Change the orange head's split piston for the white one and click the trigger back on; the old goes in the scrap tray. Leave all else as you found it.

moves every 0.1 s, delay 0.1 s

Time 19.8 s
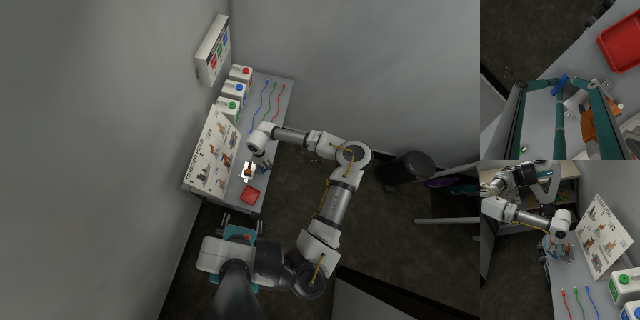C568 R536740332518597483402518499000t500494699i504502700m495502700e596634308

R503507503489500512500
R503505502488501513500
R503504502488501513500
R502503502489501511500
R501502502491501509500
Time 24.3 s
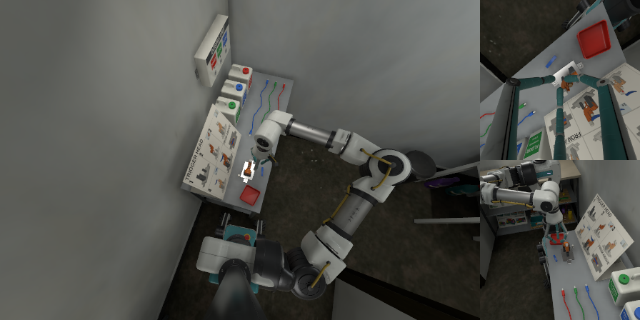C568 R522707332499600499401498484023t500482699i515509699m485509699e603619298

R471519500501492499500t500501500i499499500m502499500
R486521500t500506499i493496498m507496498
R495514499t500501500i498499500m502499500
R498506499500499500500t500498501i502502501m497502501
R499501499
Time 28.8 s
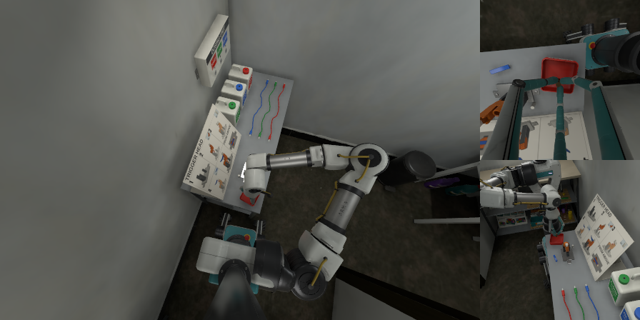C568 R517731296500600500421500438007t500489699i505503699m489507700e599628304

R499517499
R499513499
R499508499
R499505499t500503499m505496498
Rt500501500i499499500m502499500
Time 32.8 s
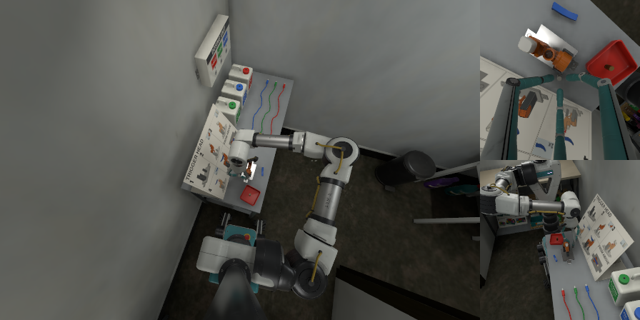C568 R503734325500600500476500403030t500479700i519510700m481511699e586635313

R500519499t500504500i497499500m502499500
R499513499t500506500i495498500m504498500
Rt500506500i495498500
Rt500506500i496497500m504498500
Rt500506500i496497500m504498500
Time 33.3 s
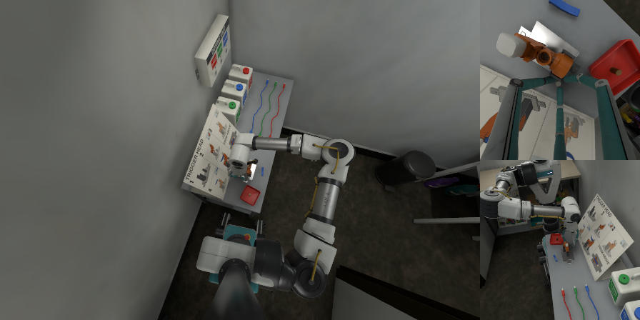C568 R503739325500600500476500403018t500486700i513508700m486508699e586638313

Rt500506500i496497500m504498500
Rt500506500i495497500m504498500
Rt500501500i495497500m499500500
Ri495497500
Rt500505498i497498498m504497498
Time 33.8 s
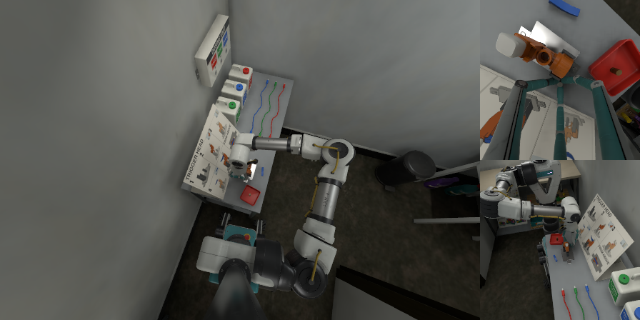C568 R503739325500600500476500403009t500491700i507504700m487508700e586638313

Rt500508497i496498497m509495497
Rt500507498i498499499
Ri497499499
R499492499t500505499m506494498
R499478499i496498498m505494498
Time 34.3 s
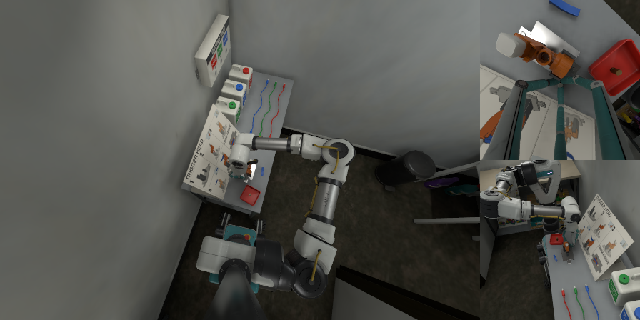C568 R503739324500600500476500403007t500493700i507504699m488509699e586638313

R500462500500502500500
R502450500501506500500
R505451501502511501500e511471488
R507460502503517501500
R508472502504521501500i497499499m506494498
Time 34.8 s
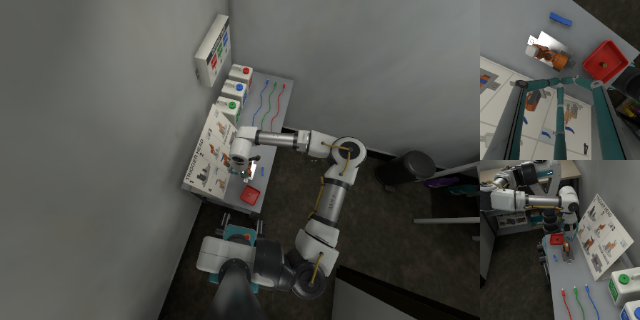C568 R504722325499600502466502406007t500493700i507504699m487508700e590628310

R509480504504523501500
R509485503504523501500
R509488503504523501500
R509490503504524501500
R509491504504524501500
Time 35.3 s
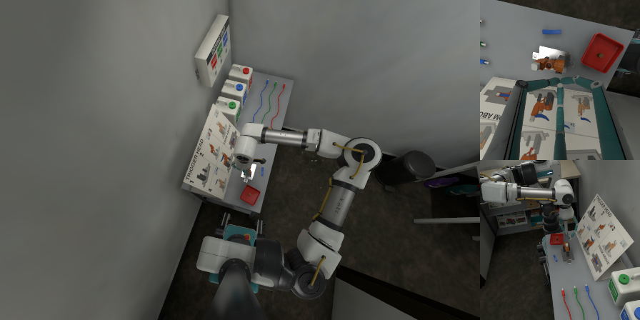C568 R509715328499600508436506423007t500493700i507504699m487508700e594622306

R509492504504524501500
R509492504505523500500
R509492504505523500500
R508492503504523501500
R508493503504524501500e504488493
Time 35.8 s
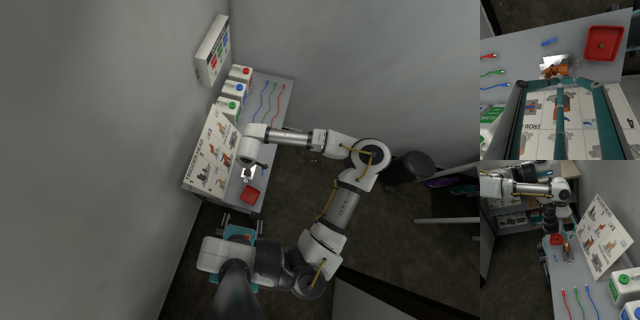C568 R513712330502599515414509450007t500493700i507504699m487508700e595618303

R509495503504524501500i497500499m508494497
R508500503504521501500
R505506503503516500500
R504509502502511500500
R501507500
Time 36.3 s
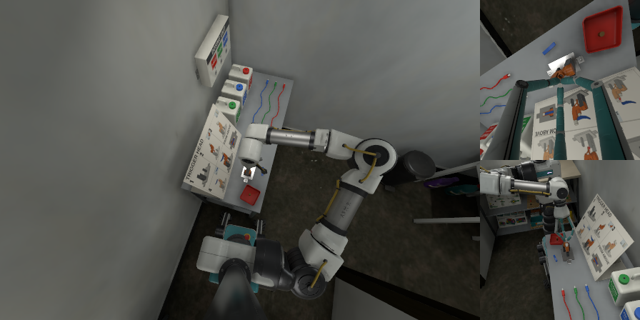C568 R516713332506598518403510476007t500493700i507505699m487508700e595615302

hold
hold
hold
hold
R499501500
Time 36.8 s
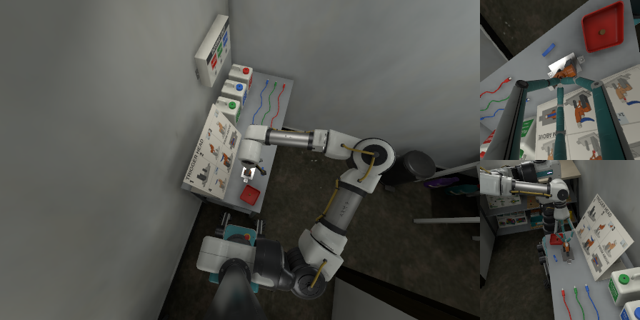C568 R517714332506598518403510478007t500493700i507505699m487508700e595615302

R498503500499500501500
R498506500
R498506500
R498506500499499500500
R498506500
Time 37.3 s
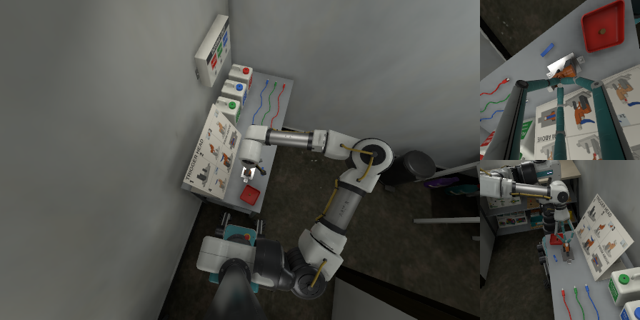C568 R516716332505598517403509478007t500493700i507505699m487508700e595617303

R499506500
R499506499500500500500
R499505499
R499504499
R499503500
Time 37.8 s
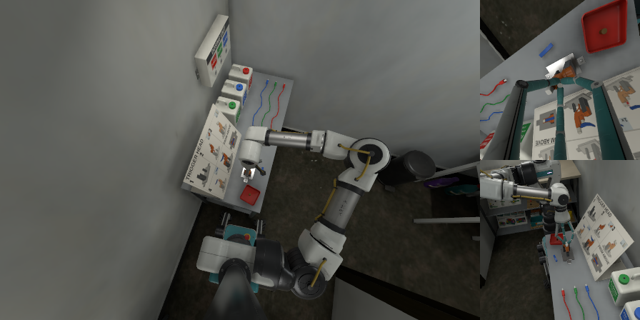C568 R516719332505598517403509477007t500493700i507505699m487508700e595619304

R499502500
R499501499
R499500499t500502499i499499500m504497499
Rt500501500i499500500m501500500
Rt500499500i501501500m499500500
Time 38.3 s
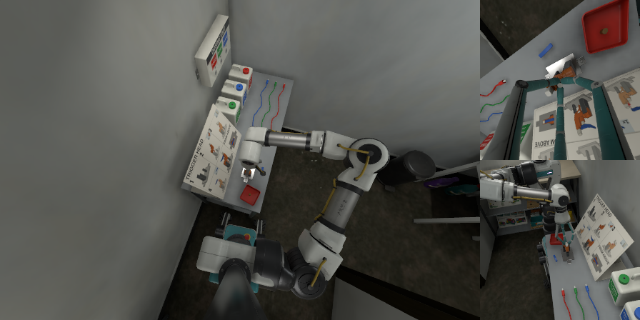C568 R516720332505598517403509477008t500493700i507505699m487509700e595619304

Rt500498500i501501500m499500500
Rt500498500i502501500m498501500
Rt500497500i503502500m498501500
Rt500492500i506503500m495502500
Rm497501499
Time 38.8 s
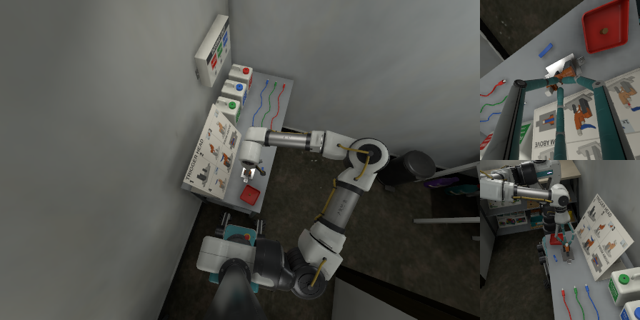C568 R516720332505598517403509477017t500488700i511507699m483510700e595619304

Rm500499499
Rm503498499
Ri501500500m503498500
hold
hold
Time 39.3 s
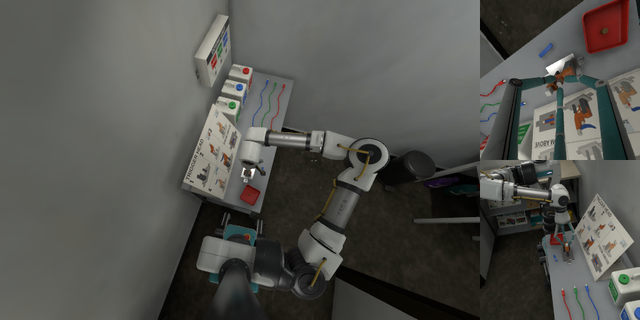C568 R516720332505598517403509477021t500483700i514509699m485509699e595619304

R499485499
R501470499500501500500t500497499i502501500m498501500
R508455499498505501500i503501500
R517453500495509502500t500498500
R529469504492514503500
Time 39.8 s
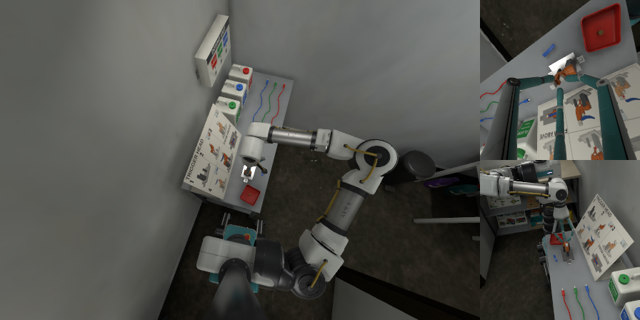C568 R519708332505599515402507482026t500480699i517510699m483510699e599615300

R537493506491517504500e531510482
R537522507491518504500e529521488
R532543506492516504500
R523558503494512503500
R515563502496507501500
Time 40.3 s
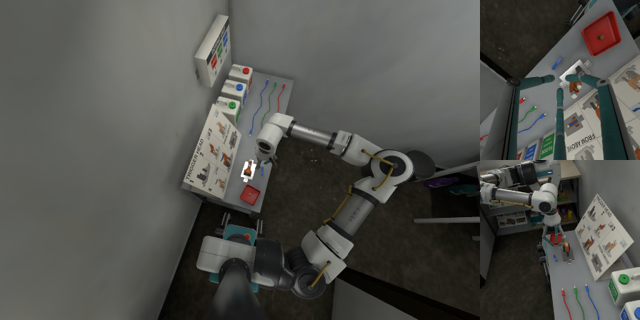C568 R532717334501600502400500504027t500480700i517510699m483510699e610623296

R508558501498504500500
R503547500
R500529499
hold
R499503499
